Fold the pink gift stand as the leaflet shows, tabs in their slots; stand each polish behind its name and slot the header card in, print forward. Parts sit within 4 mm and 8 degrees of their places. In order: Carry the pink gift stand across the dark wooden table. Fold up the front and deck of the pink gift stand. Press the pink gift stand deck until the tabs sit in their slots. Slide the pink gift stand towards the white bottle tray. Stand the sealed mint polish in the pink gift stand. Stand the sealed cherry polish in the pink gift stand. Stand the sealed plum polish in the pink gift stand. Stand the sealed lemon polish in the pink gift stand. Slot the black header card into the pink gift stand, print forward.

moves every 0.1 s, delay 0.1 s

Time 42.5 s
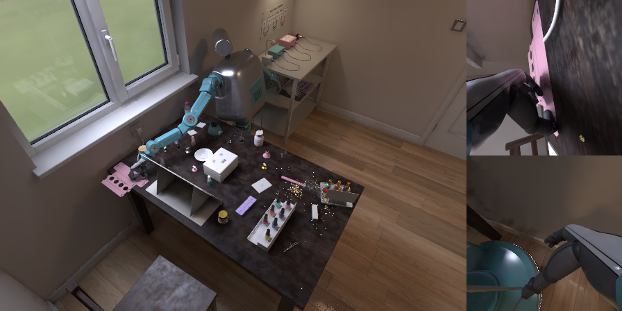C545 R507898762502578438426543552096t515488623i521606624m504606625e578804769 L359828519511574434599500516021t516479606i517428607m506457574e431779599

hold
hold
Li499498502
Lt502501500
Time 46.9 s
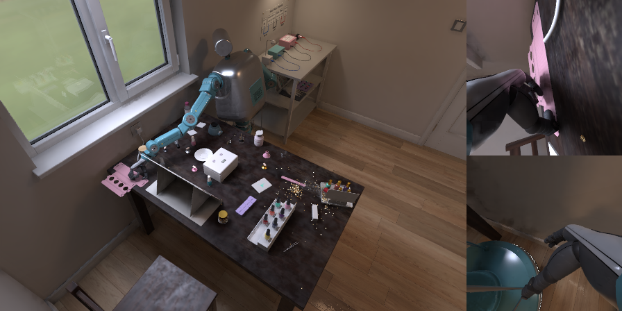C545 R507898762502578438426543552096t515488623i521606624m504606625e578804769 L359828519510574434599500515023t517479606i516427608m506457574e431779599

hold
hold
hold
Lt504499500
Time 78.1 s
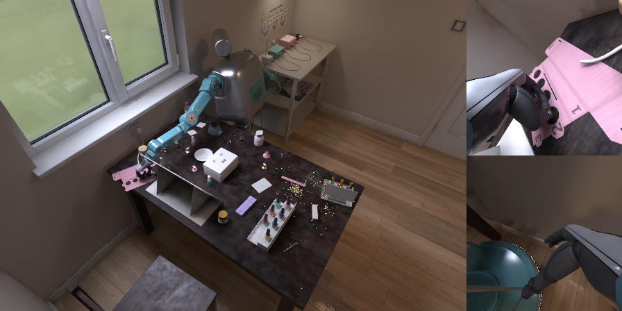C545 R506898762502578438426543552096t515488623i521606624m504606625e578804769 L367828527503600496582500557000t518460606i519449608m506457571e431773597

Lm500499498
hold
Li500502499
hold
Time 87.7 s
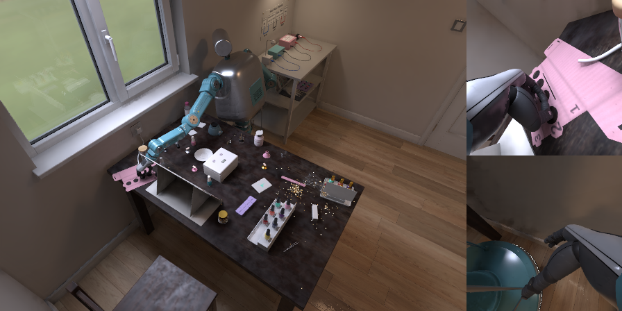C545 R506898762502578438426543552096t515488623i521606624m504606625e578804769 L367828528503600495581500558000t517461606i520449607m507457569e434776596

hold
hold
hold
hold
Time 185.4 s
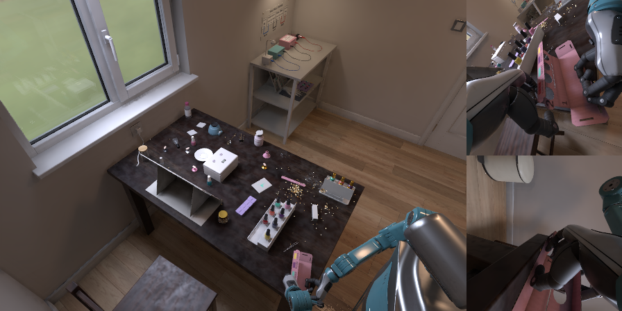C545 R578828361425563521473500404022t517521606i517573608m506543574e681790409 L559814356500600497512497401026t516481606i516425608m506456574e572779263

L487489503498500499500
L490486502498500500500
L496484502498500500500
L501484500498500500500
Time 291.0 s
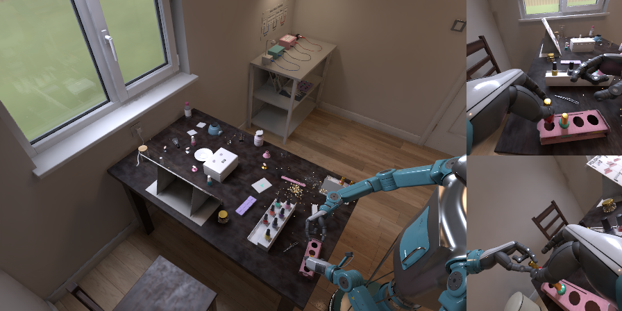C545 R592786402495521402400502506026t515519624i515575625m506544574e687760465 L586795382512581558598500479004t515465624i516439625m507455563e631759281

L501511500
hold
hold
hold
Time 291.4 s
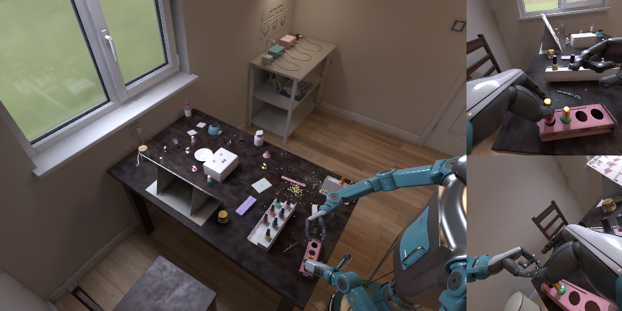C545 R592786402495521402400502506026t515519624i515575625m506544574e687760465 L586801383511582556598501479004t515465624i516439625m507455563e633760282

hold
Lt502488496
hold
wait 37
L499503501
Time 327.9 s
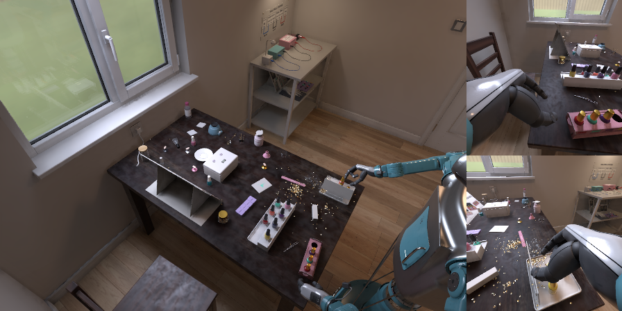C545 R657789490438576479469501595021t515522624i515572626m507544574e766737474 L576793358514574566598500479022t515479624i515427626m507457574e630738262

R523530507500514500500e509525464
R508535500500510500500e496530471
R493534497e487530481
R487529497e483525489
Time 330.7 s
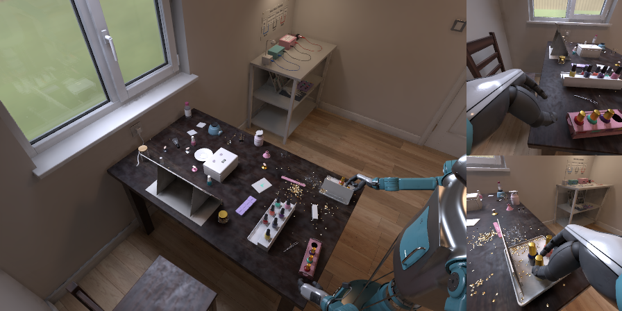C545 R662811494436576492488500599014t515526624i515566626m507544574e764755457 L576793358514574566598500479022t515479624i515427626m507457574e630738262

Ri500494500
Rt499504500
Rt500504500i501496500
Rt500504500i501494500
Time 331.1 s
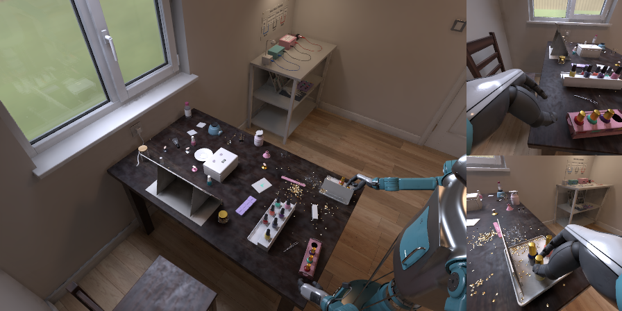C545 R662811494436576492488500599008t515530624i515560626m507544574e764755457 L576793358514574566598500479022t515479624i515427626m507457574e630738262

Rt500502499i500496499
Rt500507498i501492497m500500498
Rt501512496i502488495m500500497
Rt501513496i502488495
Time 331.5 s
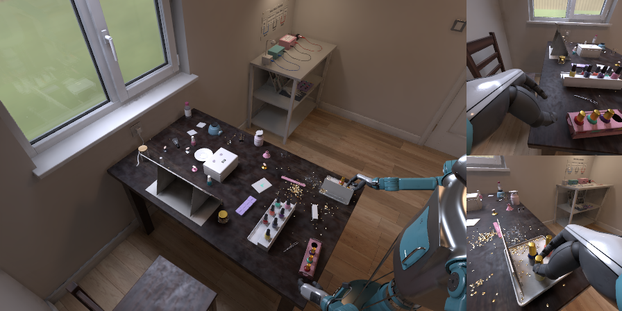C545 R662811494436576492488500599006t515530624i516558625m507544573e764755457 L576793358514574566598500479022t515479624i515427626m507457574e630738262

Rt501514496i502488496m500500497
R500500500m500500497
Rm500500497
Rm500500497
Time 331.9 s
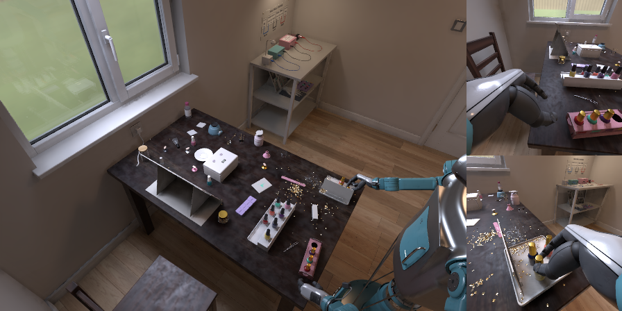C545 R662811494436576492488500599005t515531624i516558625m507544569e764755457 L576793358514574566598500479022t515479624i515427626m507457574e630738262

hold
Rm500500497
R500496500
R499485500t502513496m500500497
R498471500500499500500
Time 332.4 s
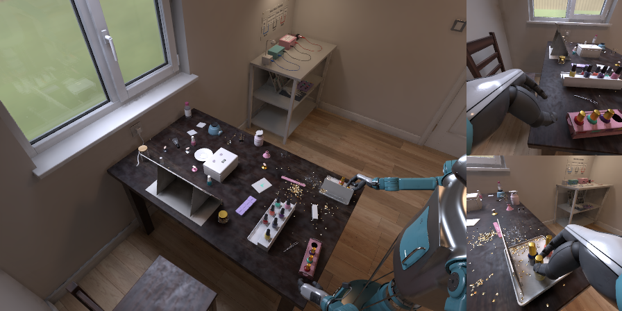C545 R662810494436576492488500599005t515531624i516558625m507544566e764754457 L576793358514574566598500479022t515479624i515427626m507457574e630738262

R495458501500497500500e506477525
R490451502500495500500m500501498e501471534
R480452504500493500500e491472539
R472457505500491500500e482474541
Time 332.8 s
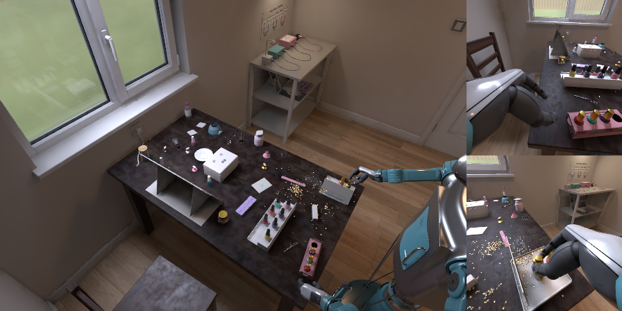C545 R660794494436576489484500599005t515531624i516558625m507545564e766746466 L576793358514574566598500479022t515479624i515427626m507457574e630738262

R465464501500489500500e474477541
R462473492500486500500
R464485478500483500500
R468495466500482500500
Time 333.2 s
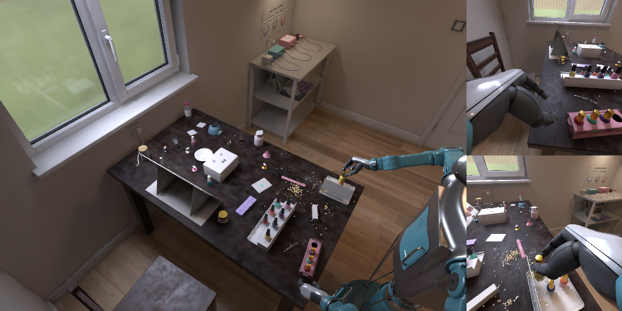C545 R646779493439576479468500595005t515531624i516558625m507545562e756736483 L576793358514574566598500479022t515479624i515427626m507457574e630738262

R471501459500483500500
R472504455500486501500
R473507452499490501500
R475509451499493500500
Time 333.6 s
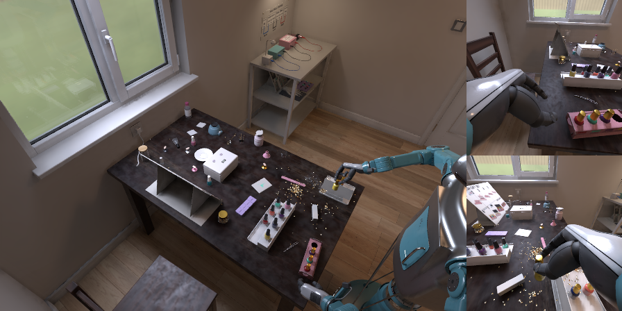C545 R633778477446577466447500585005t515531624i516558625m507545562e745742486 L576793358514574566598500479022t515479624i515427626m507457574e630738262

R477510451500494500500e470536478
R478511451500495500500e470533475
R478511451500496500500e470531472
R478511451500497501500e470529470
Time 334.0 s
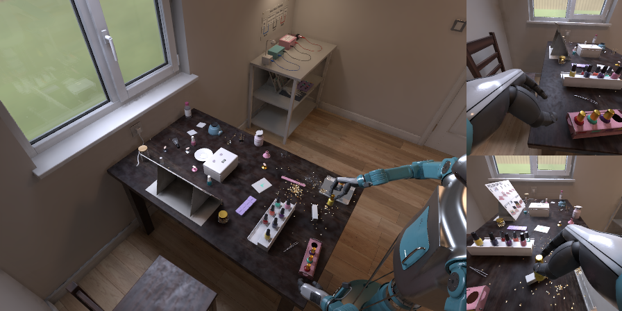C545 R623783456449577461439500580005t515531624i516558625m507545562e732758477 L576793358514574566598500479022t515479624i515427626m507457574e630738262

R478511451500497501500e471525469
R478512452499496500500
R478513455
R480515459500498500500
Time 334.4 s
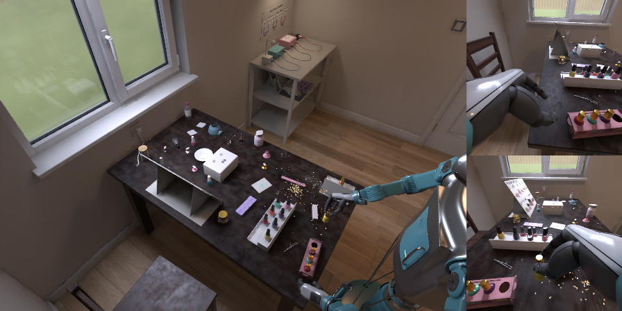C545 R613787435451576458435500576005t515531624i516558625m507545562e719769464 L576793358514574566598500479022t515479624i515427626m507457574e630738262

R481518465500498500500
R482521470e483507477
R483524474e485505479
R486521480
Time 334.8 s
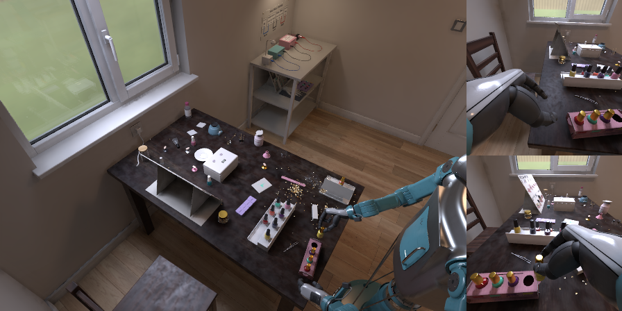C545 R604795419452577457433501575005t515531624i516558625m507545562e710774451 L576793358514574566598500479022t515479624i515427626m507457574e630738262

R492512489
hold
hold
hold
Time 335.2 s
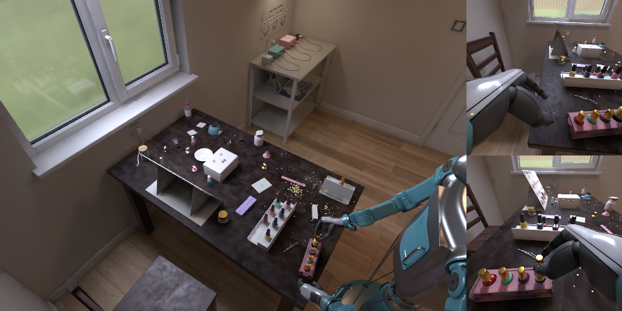C545 R600801413452576457434501575005t515531624i516558625m507545562e706775446 L576793358514574566598500479022t515479624i515427626m507457574e630738262

hold
R500500500
hold
hold
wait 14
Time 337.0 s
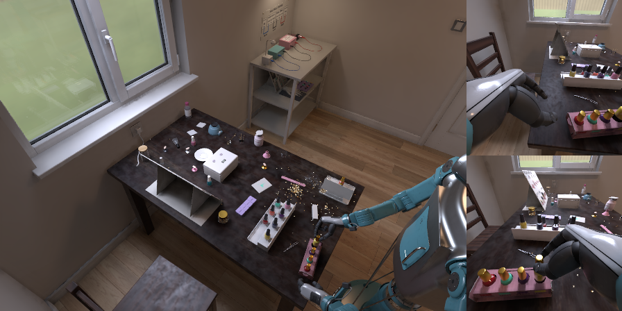C545 R601801413452576457434501575005t515531624i516558625m507545562e706775446 L576793358514574566598500479022t515479624i515427626m507457574e630738262

hold
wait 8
Rt502512497i502487495
hold
hold
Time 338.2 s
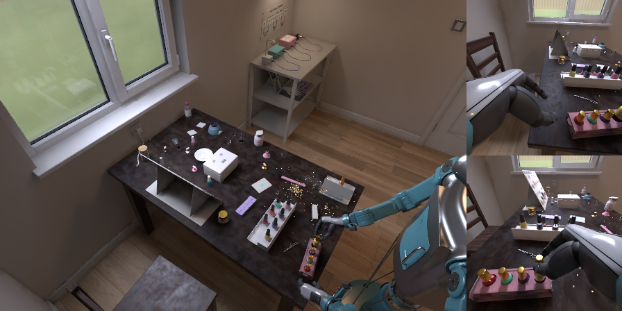C545 R601801413452576457434501575006t515531624i516558625m507545562e706775446 L576793358514574566598500479022t515479624i515427626m507457574e630738262

hold
hold
hold
hold
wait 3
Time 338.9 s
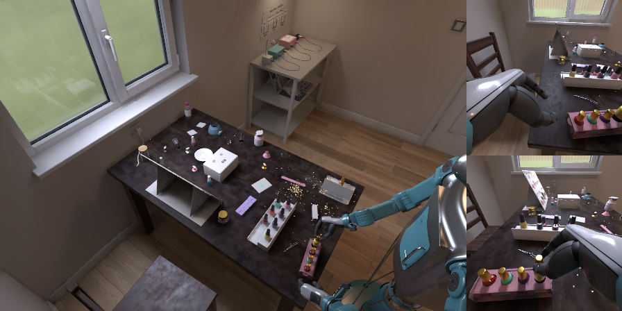C545 R601801413452576457434501575006t516531624i516557625m507545562e706775446 L576793358514574566598500479022t515479624i515427626m507457574e630738262

hold
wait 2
R499503501
R497507502
R498509501
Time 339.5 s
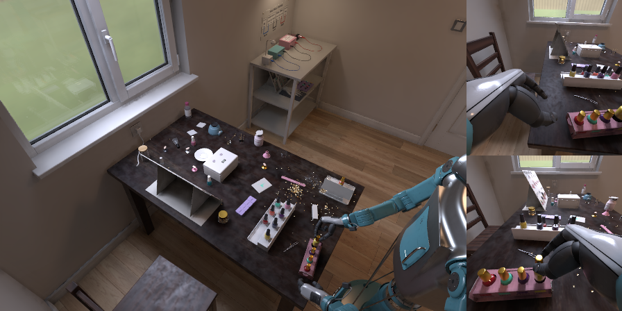C545 R600801414452576457434501575006t516531624i516557625m507545562e706775446 L576793358514574566598500479022t515479624i515427626m507457574e630738262

R500509500
R501511499
R500514500
R500516500
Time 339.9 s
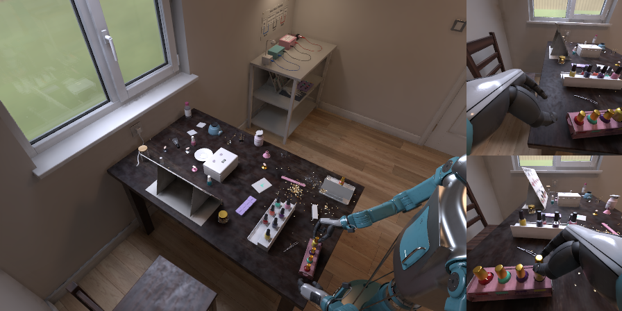C545 R600806414452576457434501575006t516531624i516557625m507545562e707775445 L576793358514574566598500479022t515479624i515427626m507457574e630738262

R501515500
R501509499
hold
hold
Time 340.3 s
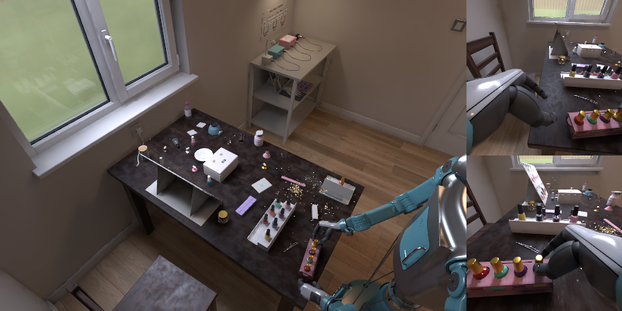C545 R600811414452576457433501575006t516531624i516557625m507545562e708776444 L576793358514574566598500479022t515479624i515427626m507457574e630738262

R500500501
hold
hold
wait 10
Rt501511497i501491497
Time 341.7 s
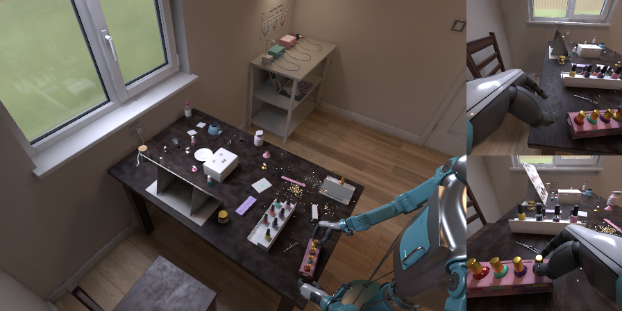C545 R600811414452576457434501575006t516531624i516557625m507545562e708776444 L576793358514574566598500479022t515479624i515427626m507457574e630738262

Rt501504499i501496499
Rt500499500i500501500
Ri500501500
Rt500498500i500502500
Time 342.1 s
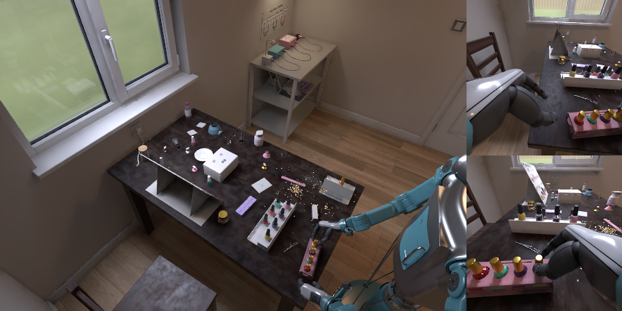C545 R600811414452576457434501575008t516529624i516559626m507545562e708776444 L576793358514574566598500479022t515479624i515427626m507457574e630738262

Rt500498500i500502500
Rt500495500i499506500m500500501
Rt500491500i499512500m500499505
Rt500493500m500499504
Rt500497500m499499507
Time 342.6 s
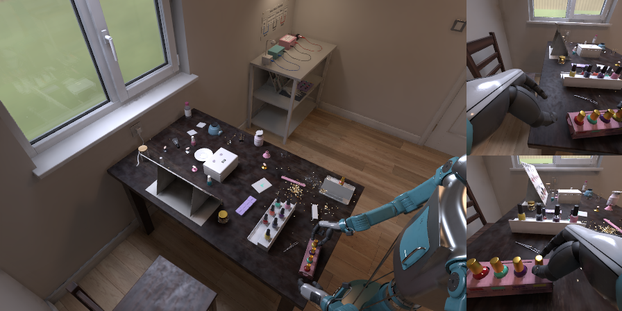C545 R600811414452576457434501575016t515525624i515565626m507545564e708776444 L576793358514574566598500479022t515479624i515427626m507457574e630738262

Rm499500506
Rm500500506
Rm500500502
Rm500500502
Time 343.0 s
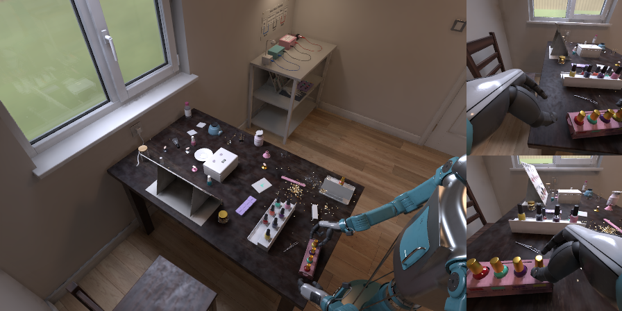C545 R600811414452576457434501575022t515521624i515573626m506544571e708776444 L576793358514574566598500479022t515479624i515427626m507457574e630738262

R500499500m500500502
R502492502
R504482504e502498510
R505472504e501497512
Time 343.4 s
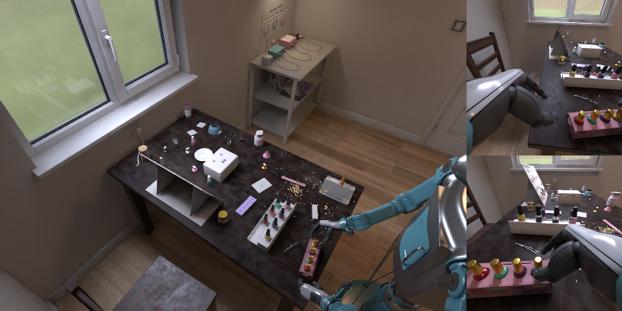C545 R601809414452576457434501575022t515521624i515572626m506544574e708776444 L576793358514574566598500479022t515479624i515427626m507457574e630738262

R504465504e498497511
R503461503e495497509
R502461502
R502474501
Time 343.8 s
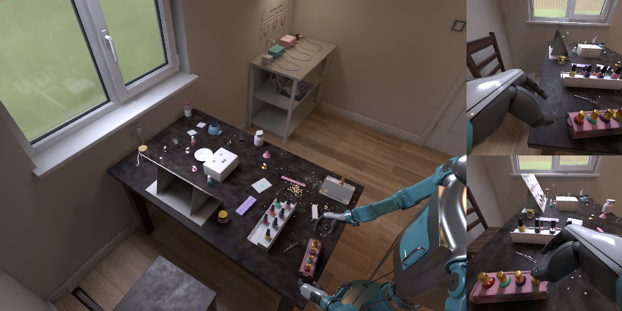C545 R602794416452576457434500575022t515521624i515572626m506544574e707774449 L576793358514574566598500479022t515479624i515427626m507457574e630738262

R501490500
hold
R499500500
hold
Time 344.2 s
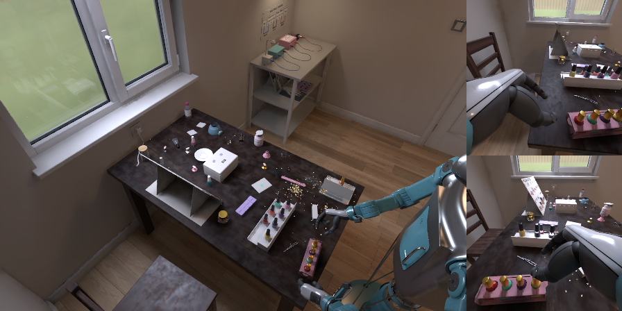C545 R603789416452576457434501575022t515521624i515572626m506544574e706774449 L576793358514574566598500479022t515479624i515427626m507457574e630738262

hold
hold
R499500500
hold
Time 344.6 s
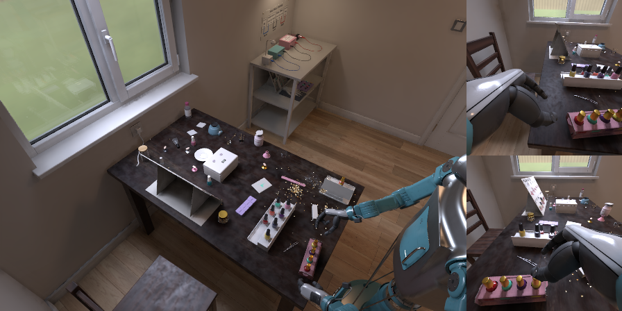C545 R603789416452576457434501575022t515521624i515572626m506544574e706774449 L576793358514574566598500479022t515479624i515427626m507457574e630738262

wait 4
Rt500497501i500503501m500500503
Rt499489502i501513502m499502518
Rt499477501i503523501m497522541
Rt500473498i503527498m496544545
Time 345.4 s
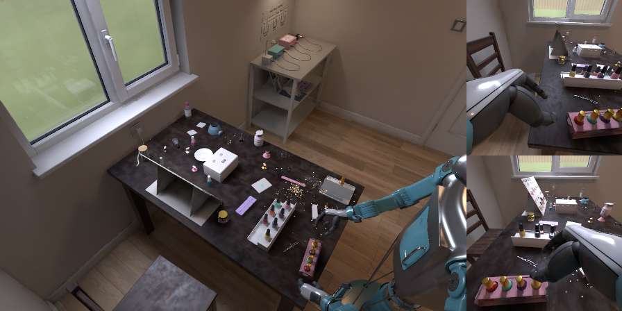C545 R602789416452576457434501575032t515515626i515581627m506543585e706774449 L576793358514574566598500479022t515479624i515427626m507457574e630738262

Rt501477497i505520497m499554533
Ri504511497m500544512
hold
Rm500511499
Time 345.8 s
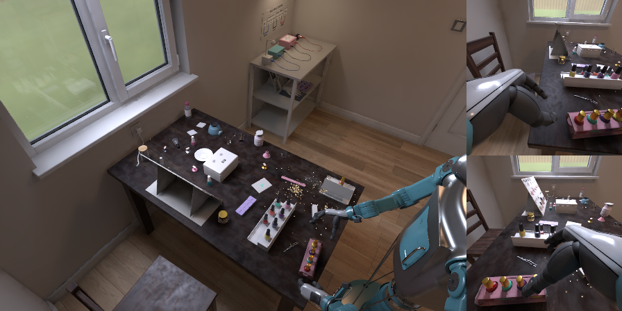C545 R602789416452576457434501575096t516489623i521604625m504600626e706774449 L576793358514574566598500479022t515479624i515427626m507457574e630738262

hold
hold
R503499513503492500500t499507501i500499500m500496500
R507497526505484501500t499513501i500493500m500490500
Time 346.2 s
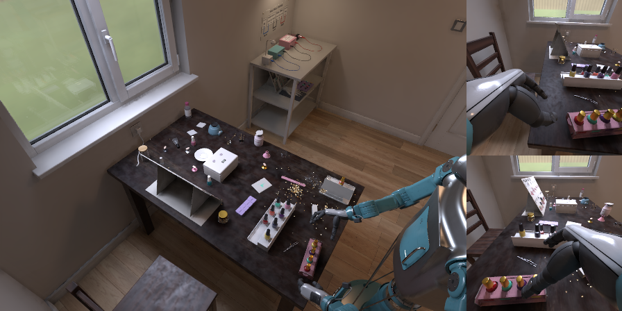C545 R603789416453577456432500574096t516488623i521601626m504606625e706774449 L576793358514574566598500479022t515479624i515427626m507457574e630738262

R509496533506481501500t499515501i500492500m500488500
R508496533506481501500t500512500i500494499m500488500e509472551
R508496532506481500500t500511500i500493499m500488500e508468549
R509496531506481500500t500513500i500491499m500488500e508465544
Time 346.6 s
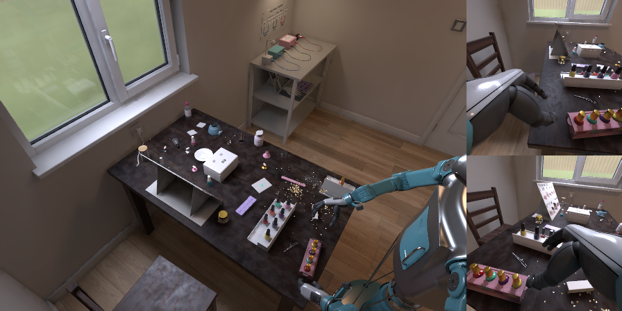C545 R607788430464580452415493552073t515505624i521592626m504593625e710765469 L576793358514574566598500479022t515479624i515427626m507457574e630738262

R509496531506482501500t500513500i500490500m500488500e507463539
R509496531506482501500t500511500i500488500m500488500e506462535
R510497530506481500500t500509500i500488500m500488500e504463530
R510497529506481500500t500507500i500488500m500493500
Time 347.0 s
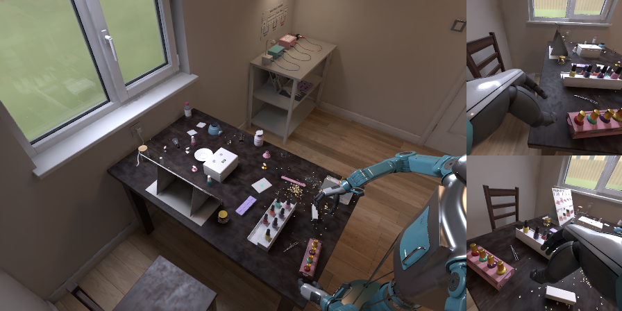C545 R611787443477585452404489526045t515519625i521579626m504578625e713750486 L576793358514574566598500479022t515479624i515427626m507457574e630738262

R511497527506482500500t500502500i500495500m500495500
R513497526506482500500t500499500m500499500
R514497524506481500500t501505499i500496499m500497499
R514498523506481500500t500502500i500498500m500498500
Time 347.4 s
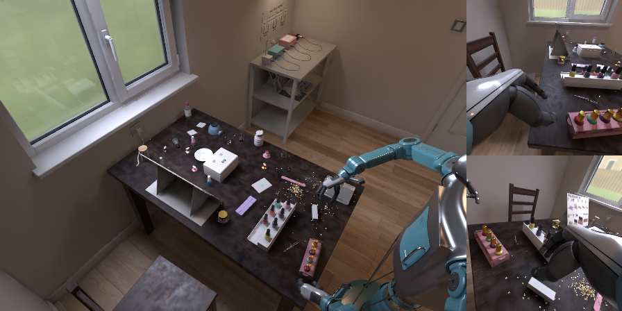C545 R617786455489589456401487499035t515522625i521572626m504571625e715736495 L576793358514574566598500479022t515479624i515427626m507457574e630738262

R515498521505481500500t500505499i500496499
R516498521506481500500t500499500i501500500
R516497520506481501500
R516498520506481501500i500501501
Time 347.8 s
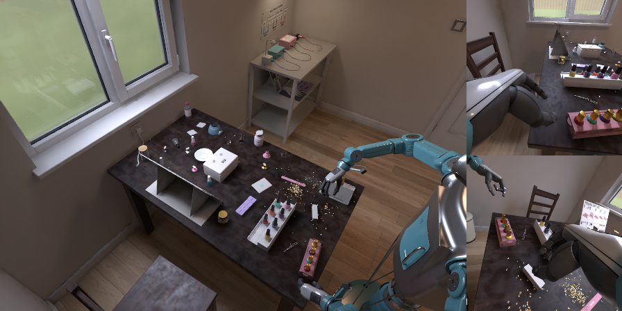C545 R624785465500593463405488470029t515526624i521568625m504570625e716732497 L576793358514574566598500479022t515479624i515427626m507457574e630738262

R516498520506481500500
R517499520506481500500
R517499520507481500500
R517500521507481500500
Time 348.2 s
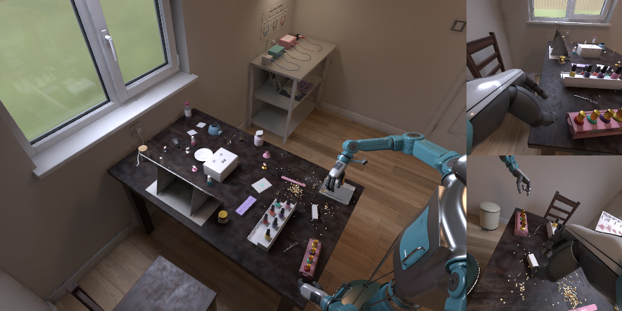C545 R632784473508596472417491444030t515524624i521569626m504570625e716730497 L576793358514574566598500479022t515479624i515427626m507457574e630738262

R517501522506481500500
R519505523506482500500
R520511525506483500500
R520515526506484500500
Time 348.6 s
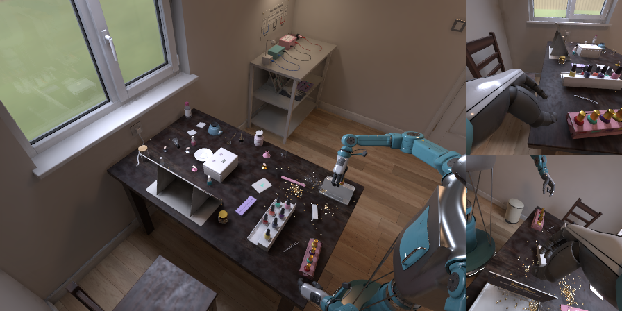C545 R640786484514598485436497423030t515524624i521569626m504570625e715729498 L576793358514574566598500479022t515479624i515427626m507457574e630738262

R512510517503490500500
R504504506
hold
hold
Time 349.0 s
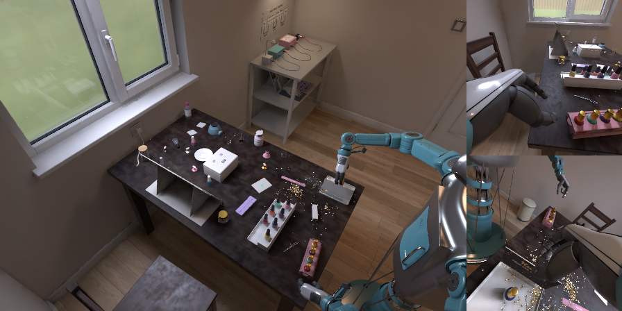C545 R644789490515598490445499416030t515524624i521569626m504570625e714730498 L576793358514574566598500479022t515479624i515427626m507457574e630738262

hold
hold
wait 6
R500509500
R500518500
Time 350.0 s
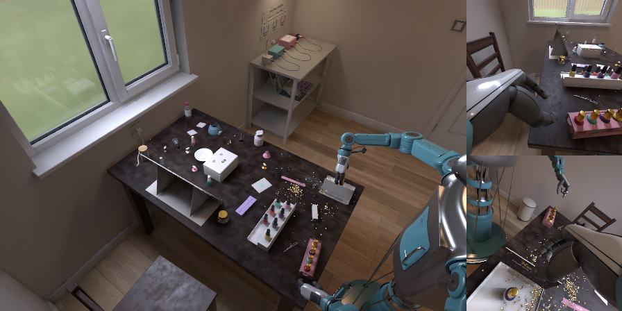C545 R644789490515598490445500416030t515524624i521569626m504570625e714730498 L576793358514574566598500479022t515479624i515427626m507457574e630738262

R500522500
R500522500501500500500
R500521500e496505497
R500519500
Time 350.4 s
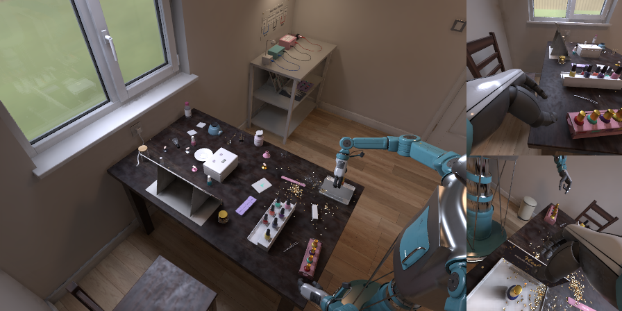C545 R644798490515598490445500416030t515524624i521569626m504570625e712733496 L576793358514574566598500479022t515479624i515427626m507457574e630738262

R500512500
hold
hold
hold
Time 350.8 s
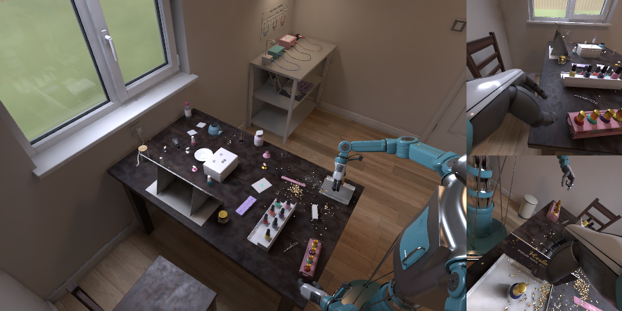C545 R644803490515598490445500416030t515524624i521569626m504570625e711735495 L576793358514574566598500479022t515479624i515427626m507457574e630738262

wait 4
Rt500504500i500494500m500495500
hold
Rt500504500i500493500m500495500
Rt500504500i500493499m500495500
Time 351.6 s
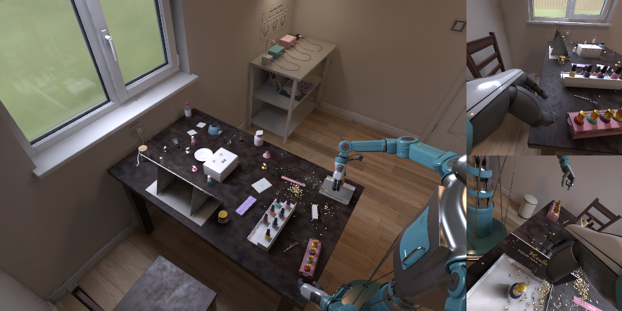C545 R644803490515598491445500416024t515527624i521565626m504566625e711735495 L576793358514574566598500479022t515479624i515427626m507457574e630738262

Ri500493499m500495500
Rt500504500i500494500m500495500
Rt500504500i500496500m500495500
Rt500504500i500496500m500495500
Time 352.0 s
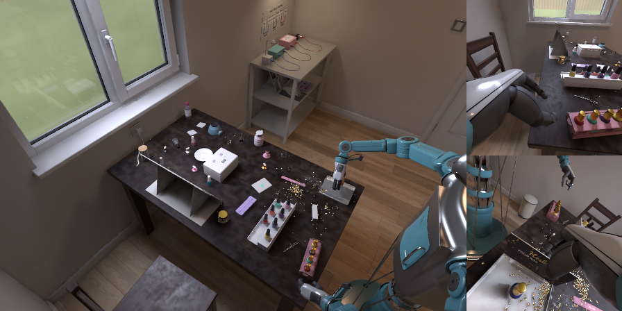C545 R644803490515598491445500416014t515530624i521557625m504560625e711735495 L576793358514574566598500479022t515479624i515427626m507457574e630738262

Rt500504500i500494500m500495500
Rt500504500m500494500
Rt499504500m500494500
Rt499504500
